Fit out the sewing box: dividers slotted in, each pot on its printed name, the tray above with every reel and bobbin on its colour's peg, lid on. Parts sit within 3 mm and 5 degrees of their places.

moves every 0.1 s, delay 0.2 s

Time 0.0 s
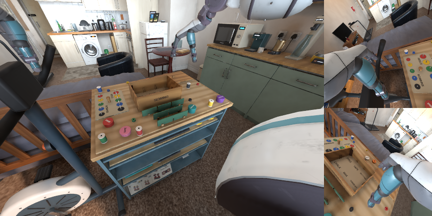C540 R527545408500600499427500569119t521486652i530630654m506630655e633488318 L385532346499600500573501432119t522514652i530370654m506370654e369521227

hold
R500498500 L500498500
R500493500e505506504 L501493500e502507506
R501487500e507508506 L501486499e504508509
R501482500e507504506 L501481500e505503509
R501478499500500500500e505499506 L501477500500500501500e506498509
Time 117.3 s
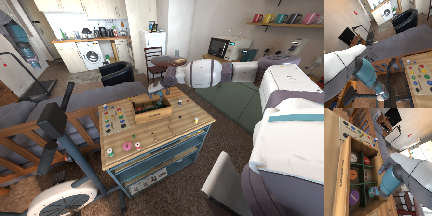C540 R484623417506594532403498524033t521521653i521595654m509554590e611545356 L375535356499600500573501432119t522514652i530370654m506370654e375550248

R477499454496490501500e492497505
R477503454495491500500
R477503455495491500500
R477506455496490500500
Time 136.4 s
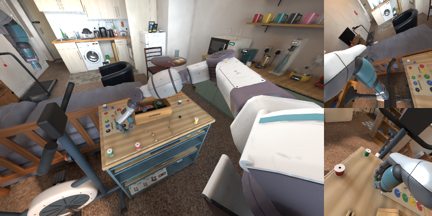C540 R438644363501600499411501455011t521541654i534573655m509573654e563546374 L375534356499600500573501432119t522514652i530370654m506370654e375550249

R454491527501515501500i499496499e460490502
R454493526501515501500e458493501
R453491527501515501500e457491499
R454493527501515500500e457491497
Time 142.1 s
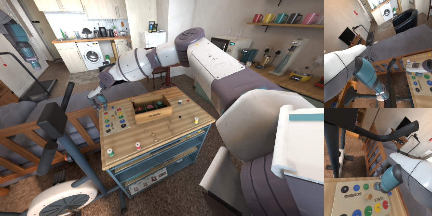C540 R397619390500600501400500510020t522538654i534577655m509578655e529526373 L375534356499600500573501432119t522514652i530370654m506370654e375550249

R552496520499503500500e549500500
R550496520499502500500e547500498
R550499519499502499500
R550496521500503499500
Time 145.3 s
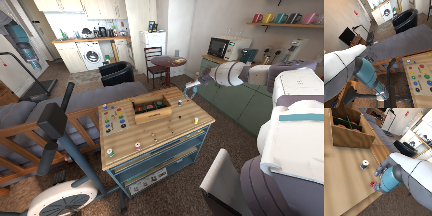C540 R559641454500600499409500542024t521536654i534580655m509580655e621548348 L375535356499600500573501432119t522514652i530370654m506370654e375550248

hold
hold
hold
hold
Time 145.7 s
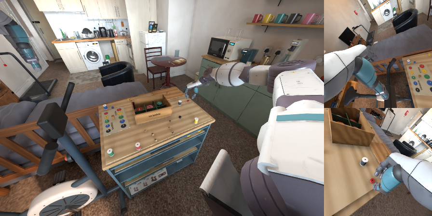C540 R562643455501600500409501542024t521536654i534580655m509580655e621548348 L375535356499600500573501432119t522514652i530370654m506370654e375550248

hold
R497505499
R495511498500500501500
R495515498
R496517498t500503500i500496500m500498500
R497515499t500507500i500493500m500494500
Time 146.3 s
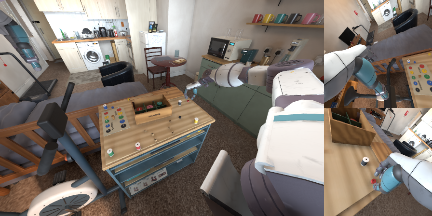C540 R560645454500600500409500542024t521536654i534580655m509580655e620548349 L375535356499600500573501432119t522514652i530370654m506370654e375550248

R500511499i500493500
R500505500t500506500i500492500m500494500
Rt500501500m500494500
Rt500504499i499497499m499498499
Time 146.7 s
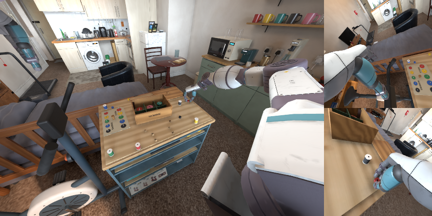C540 R559651454500600500409500542013t521541654i534574655m510575655e618549350 L375535356499600500573501432119t522514652i530370654m506370654e375550248

Rt501508497i499497498m499498498
hold
hold
R500490500t501506498
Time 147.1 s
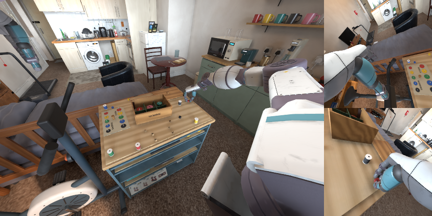C540 R559651454500600500409500542011t521542653i534573655m509574654e618549350 L375535356499600500573501432119t522514652i530370654m506370654e375550248

R500478500
R500463500
R500451499
R499445499499500500500
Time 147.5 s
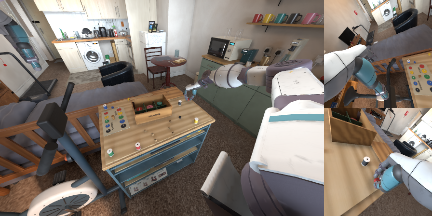C540 R559645453500600500409500542011t521542653i534573655m509574654e620548349 L375535356499600500573501432119t522514652i530370654m506370654e375550248

R497446499
R486452497
R472459494
R458474491
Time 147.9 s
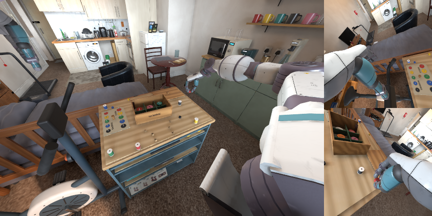C540 R558622453500600500410500543011t521542653i534573655m509574654e626548344 L375535356499600500573501432119t522514652i530370654m506370654e375550249

R450487489500499500500
R446495488
R446496487500499500500
R446496487
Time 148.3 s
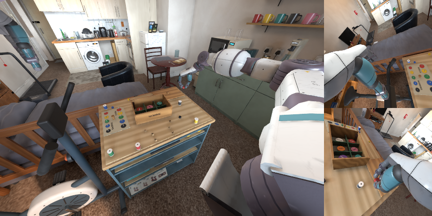C540 R540612449500600500409500542011t521542653i534573655m509574654e624546345 L375535356499600500573501432119t522514652i530370654m506370654e375550249

R446496487
R446497487500499501500
R447497487
R447497487500499500500e477492517
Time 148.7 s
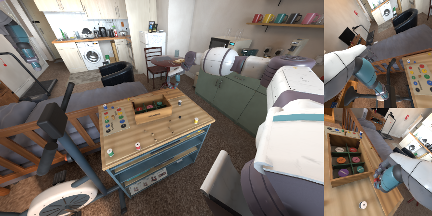C540 R517611443500600499409501541011t521542653i534573655m509574654e617545351 L375535356499600500573501432119t522514652i530370654m506370654e375550248

R446498487500499500500e474490517
R446499488e472491517
R447504486500499500500
R446504487
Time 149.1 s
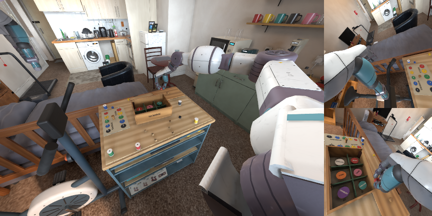C540 R494610438501600499408501540011t521542653i534573655m509574654e607542358 L375535356499600500573501432119t522514652i530370654m506370654e375550248

R447506487
R448508487500499501500
R447510487e463493514
R448512488501499500500
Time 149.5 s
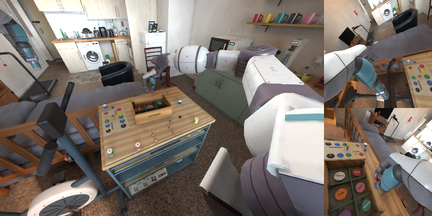C540 R471612432501600499408501539011t521542653i534573655m509574654e593539365 L375534356499600500573501432119t522514652i530370654m506370654e375550248

R448513488501499500500t500506499i499496498
R449517487
R449517488500499501500e456501510
R450518488e456501508
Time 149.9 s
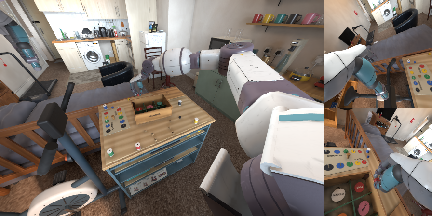C540 R448617427501600499407501538011t521542653i534572655m509574654e576538371 L375535356499600500573501432119t522514652i530370654m506370654e375550249

R451519488e456503506
R450520488501499500500e455506504
R450520488e454507502
R450521488e453509500
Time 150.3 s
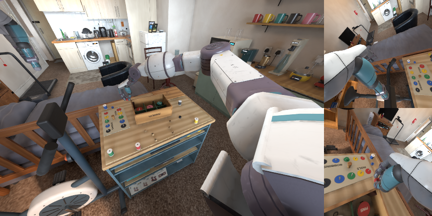C540 R427625421501600499407501537011t521542653i534572654m509574654e556539375 L375535356499600500573501432119t522514652i530370654m506370654e375550248

R450519488501499501500e453508498
R450520488
R451520488
R454519489
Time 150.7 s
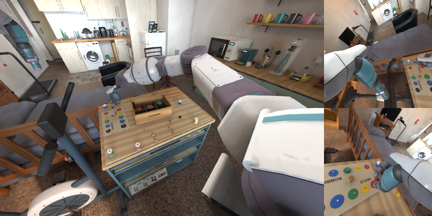C540 R405634416501600499406501535011t521542653i534572654m509574654e535543375 L375535356499600500573501432119t522514652i530370654m506370654e375550248

R459517491e458512491
R471511494e469508493
R484506496e482505496
R493503499e493503498
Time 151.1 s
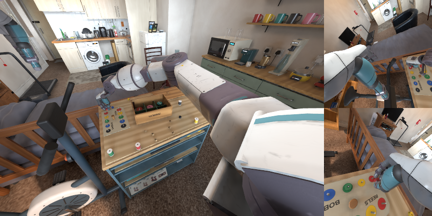C540 R386641411501600499406501535011t521542653i534572654m509574654e515549372 L375535356499600500573501432119t522514652i530370654m506370654e375550248

R497501500e496501499
R499501500500499500500
hold
hold
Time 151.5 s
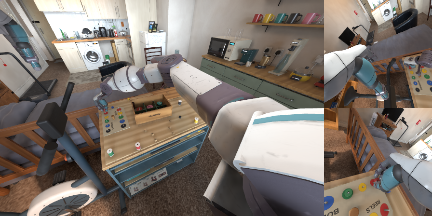C540 R383643411501600500406501535011t521542653i534572654m509574654e510550370 L375535356499600500573501432119t522514652i530370654m506370654e375550248

hold
hold
hold
hold
R500502499501500500500
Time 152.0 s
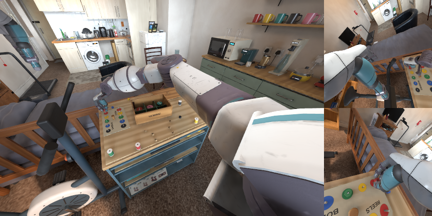C540 R383643411501600500406501535011t521542653i534572654m509574654e510550370 L375535356499600500573501432119t522514652i530370654m506370654e375550248

R500504498502500499500
R499505499
R498505501
R499505501
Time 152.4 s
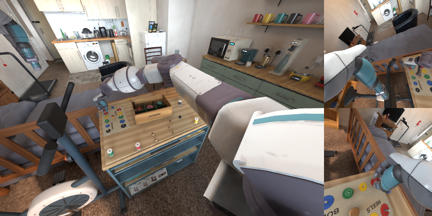C540 R383644410501600501406501534011t521542653i534572654m509574654e510550370 L375535356499600500573501432119t522514652i530370654m506370654e375550248

R501505500
R501505500
R501505500
R500505500
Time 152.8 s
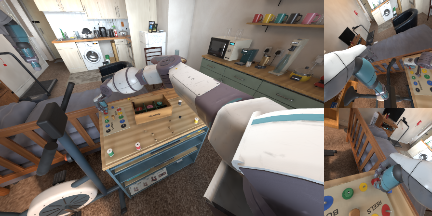C540 R383646411502600502406501534011t521542653i534572654m509574654e509551370 L375535356499600500573501432119t522514652i530370654m506370654e375550248

R500505500
R500505500
R500504500
R500503500
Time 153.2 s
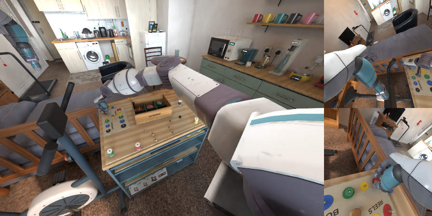C540 R383648411502600502406501534011t521542653i534572654m509574654e508553370 L375535356499600500573501432119t522514652i530370654m506370654e375550248

hold
hold
Ri499497500
Rt501502500i500499500m500499500
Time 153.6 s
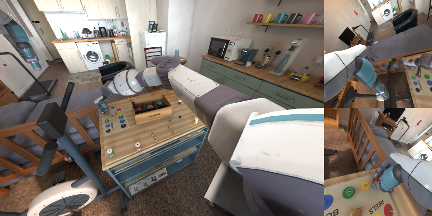C540 R383649411502600502406501535011t521542653i534572654m509574654e508554370 L375535356499600500573501432119t522514652i530370654m506370654e375550248

Rt500499500i500500499m500501500
Ri500500499
Rt500499500i500501500m500501500
R500499500i500502500m500501500
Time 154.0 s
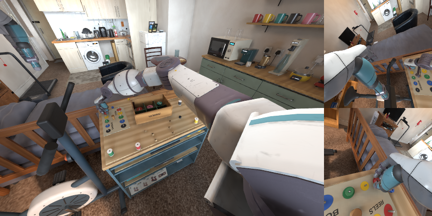C540 R383649411502600502406501535013t521540654i534573654m509574654e508554370 L375535356499600500573501432119t522514652i530370654m506370654e375550248

Rt500498500i500503500m500503500
hold
Ri500502500
hold
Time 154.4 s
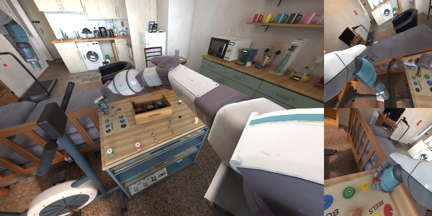C540 R383649411502600502406501535016t521539654i534575654m509576654e508553370 L375535356499600500573501432119t522514652i530370654m506370654e375550248

Ri500501500
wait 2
R500492500
R501482501500501500500e504487502
R506476508500503500500e508482503
R513478516500507500500t501499499i500502500m500501500
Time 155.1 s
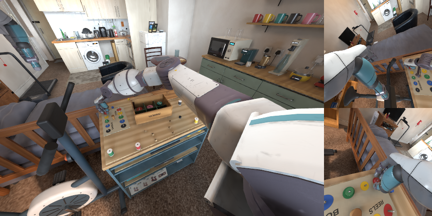C540 R383648411502600502406501534019t521538654i534577654m509578654e509553370 L375535356499600500573501432119t522514652i530370654m506370654e375550248

R521487528500511501500t501497499i500503500m500503500
R528497537499515500500t501498500e514495504
R532504541499517500500e513496503
R531503542500517500500e510497503
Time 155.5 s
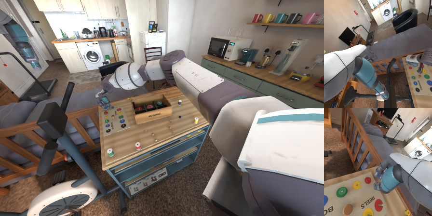C540 R388639418501600502410500544021t521538653i534579654m509579654e513546372 L375534356499600501573501432119t522514652i530370654m506370654e375550249

R531503541500516500500e510499502
R531504540500516500500e508500502
R531502541501517500500e506501502
R532504541501517500500e505503501
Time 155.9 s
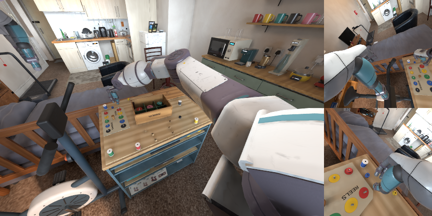C540 R401641435501600500424501565024t522536653i534580654m509581654e518546373 L375535356499600500573501432119t522514652i530370654m506370654e375551248

R528502538500515500500e502502500
R525503532500513500500
R517503522501510500500
R509500514501506500500
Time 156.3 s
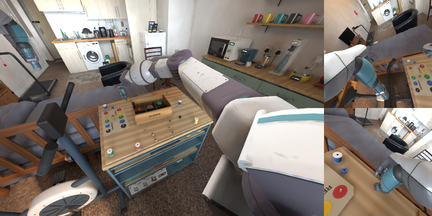C540 R414642453500600500441501581024t522536653i534580654m509581654e521547373 L375535356499600501573501432119t522514652i530370654m506370654e375550248

R504500506
R502501502
R500500501501501500500
hold
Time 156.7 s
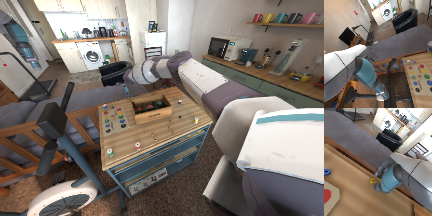C540 R420642460500600500450500587024t522536653i534580654m509581654e521548373 L375534356499600500573501432119t522514652i530370654m506370654e375550248

hold
hold
hold
R497505500
R494511500499499499500
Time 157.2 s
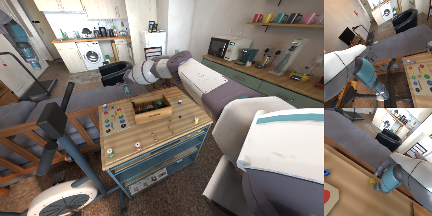C540 R420642460500600500451500587024t522536653i534580654m509581654e521548373 L375535356499600500573501432119t522514652i530370654m506370654e375550248

R494516500
R496516501500500500500t500502500m500498500
R498514500t500506500i500496500m500495500
R499511500
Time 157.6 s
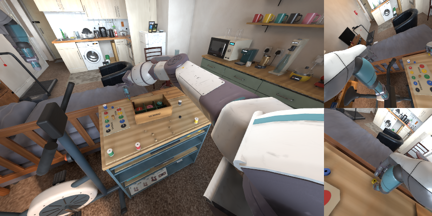C540 R418646460501600499450501587024t522536653i534580654m509581654e517551372 L375534356499600500573501432119t522514652i530370654m506370654e375550248

Rt500505500m500495500
R500501500t500505500i500496500m500495500
Ri500496500m500495500
Rt500499500m500501500
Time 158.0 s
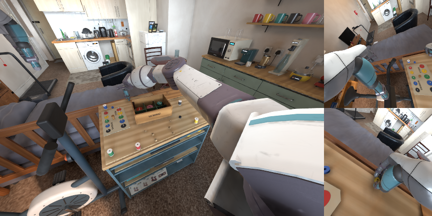C540 R417650460501600500450501587014t522541653i534576654m509576654e515555372 L375534356499600500573501432119t522514652i530370654m506370654e375550248

Rt500504499i499500500m500498499
Rt500507497i499500499m500497498
R500500500
R500492499t501507498i500498499m500496499e501491501
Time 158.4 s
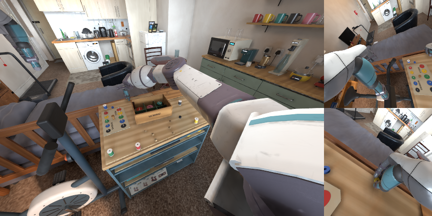C540 R417650460501600500450500587013t522542654i534574655m509575655e516554372 L375535356499600500573501432119t522514652i530370654m506370654e375550248

R497483495500499500500i500497500
R489481479500494500500t500506499
R482488461500488500500m500496498
R477490453500486500500e510484503
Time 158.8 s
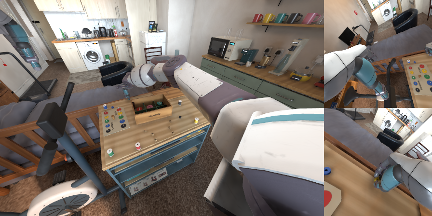C540 R417647459500600500450500586011t522543653i534576654m509574655e517551372 L375535356499600500573501432119t522514652i530370654m506370654e375550248

R476491452499485500500e507485501
R476491452499485500500e504488501
R476491452499486500500e502490500
R476492451499486500500e500491499
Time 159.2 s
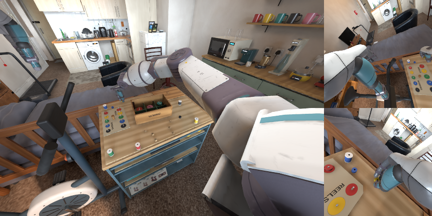C540 R408643441501600501434500575011t522543653i534575655m509574655e521545373 L375535356499600500573501432119t522514652i530370654m506370654e375550248

R476491451499485500500e498493499
R476491451499485500500e496495499
R477493452499485500500e494496499
R479501458499485500500e492501498
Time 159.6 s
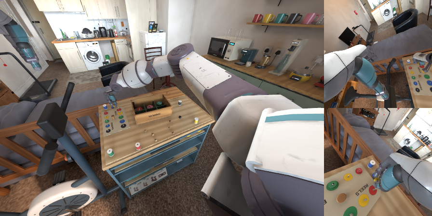C540 R398639420501600501420500560011t522543653i534575655m509574655e521541373 L375535356499600500573501432119t522514652i530370654m506370654e375550248

R483510465499486500500e491507498
R490513479499490501500
R496513491499494500500
R499507500499497500500
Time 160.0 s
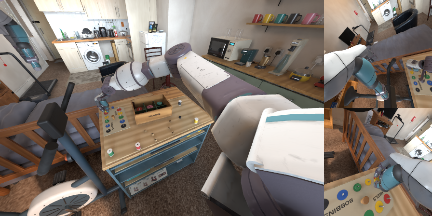C540 R390639402501600501409501541011t522543653i534575655m509574655e518541373 L375535356499600500573501432119t522514652i530370654m506370654e375550249

R500504500
R501503500500499501500
hold
R500500500500500500500
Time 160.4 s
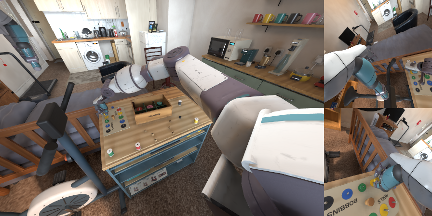C540 R388643400501600500406501535011t522543653i534575655m509574655e517544372 L375535356499600500573501432119t522514652i530370654m506370654e375550248

hold
hold
R500501500
R501503499
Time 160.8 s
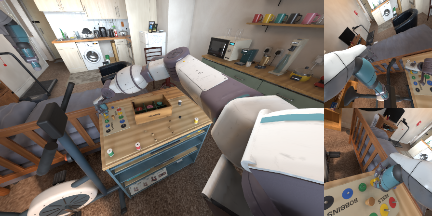C540 R388643400501600500406501535011t522543653i534575655m509574655e517544372 L375535356499600500573501432119t522514652i530370654m506370654e375550248

R501504499
R500505501
R499505502
R500506501
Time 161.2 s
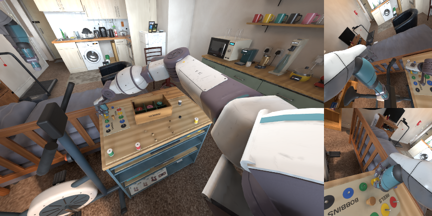C540 R389644400501600500406500535011t522543653i534575655m509574655e517545372 L375535356499600500573501432119t522514652i530370654m506370654e375550248

R500505500
R500505499
R500504500
R501505500
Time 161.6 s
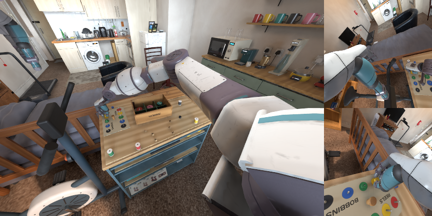C540 R388646400501600500406501535011t522543653i534575655m509574655e516546372 L375535356499600500573501432119t522514652i530370654m506370654e375550248

R500505500
R500505500
R500503500
hold
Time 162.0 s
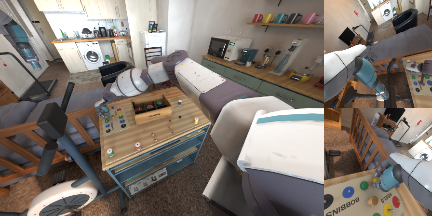C540 R389649400501600500406501535011t522543653i534575655m509574655e516547372 L375535356499600500573501432119t522514652i530370654m506370654e375550248

R500500500
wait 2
Rt500504499m500498499
Rt500501500i500499500m500499500
Rt500499500i500501500m500501500
hold
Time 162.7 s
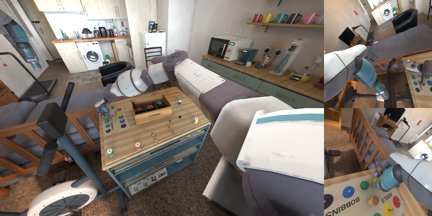C540 R389649400501600500406501535011t522543653i534575655m509574655e516548372 L375535356499600500573501432119t522514652i530370654m506370654e375550248

Rt500499500i500502500m500501500
Rt500499500i500502500m500501500
Rt500497500i500503500m500503500
Ri500502500
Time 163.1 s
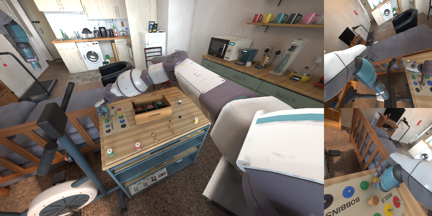C540 R389649400501600500406501535014t522541654i534576655m509575655e516548372 L375535356499600500573501432119t522514652i530370654m506370654e375550248

Ri500501500
Ri500499500
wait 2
R500490500e501490500
R500478500
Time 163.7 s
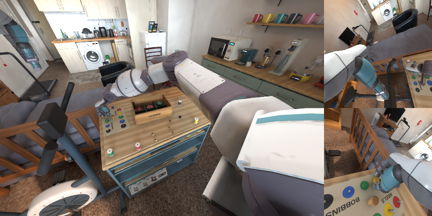C540 R389649400501600500406500535019t521538654i534578655m509578655e516548372 L375535356499600500573501432119t522514652i530370654m506370654e375550248

R500462500
R501453499e509477502
R499445500e508473501
R500445500e510474500
